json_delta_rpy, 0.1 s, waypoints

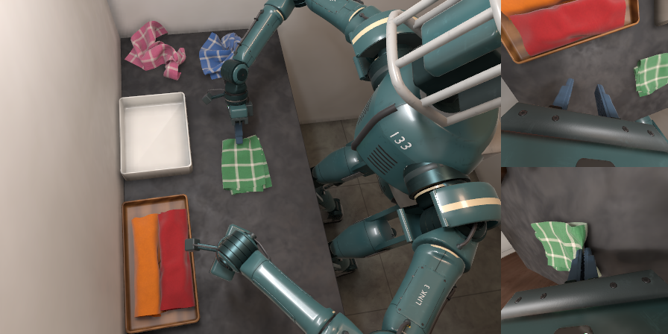R 397 -187 24, -1 56 -83, 0 -83 -56, 3. L 487 175 134, 10 -21 -97, -51 -85 13, 41. Camera 511 372 1063, -12 -40 -91, -99 15 6

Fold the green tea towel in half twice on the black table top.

{"right": {"position": {"x": 0.2, "y": 1.1, "z": 2.6}, "grip": 0.00}, "left": {"position": {"x": -0.2, "y": -0.3, "z": -0.1}}}
